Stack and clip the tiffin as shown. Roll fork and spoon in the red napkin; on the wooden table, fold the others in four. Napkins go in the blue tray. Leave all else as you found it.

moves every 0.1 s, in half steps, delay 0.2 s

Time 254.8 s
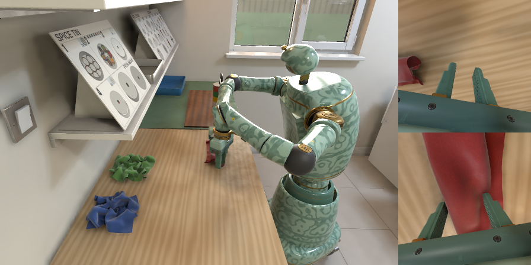C528 R527673515501600500400501500055e545604584 L523649454500600499449499414029e575607406

R502500500
R502498500500500500496
hold
hold
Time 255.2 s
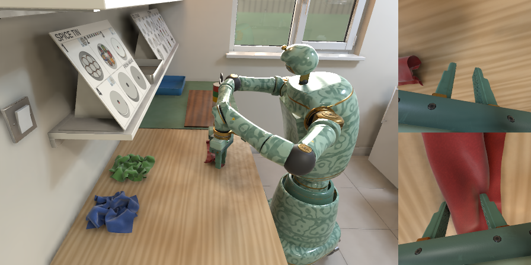C528 R527673515501600500400501500046e545604584 L523649454500600499449499414029e575607406

R500500500
hold
hold
hold
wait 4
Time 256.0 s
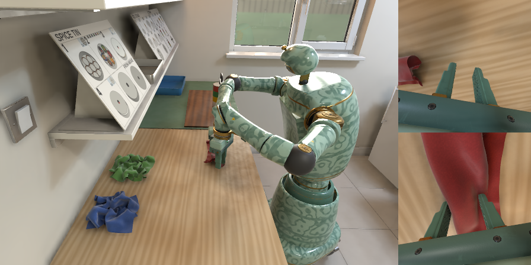C528 R527673515501600500400501500046e545604584 L523649454500600499449499414029e575607406

hold
hold
hold
hold
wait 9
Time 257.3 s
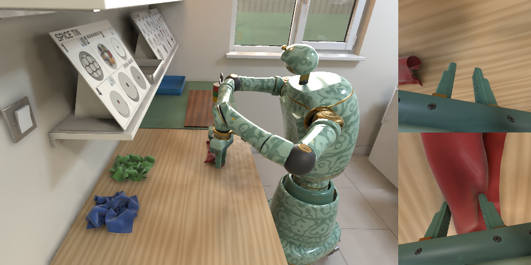C528 R527673515501600500400501500046e545604584 L523649454500600499449499414029e575607406

hold
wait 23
R502498500500500502495
hold
R500500500500500500496
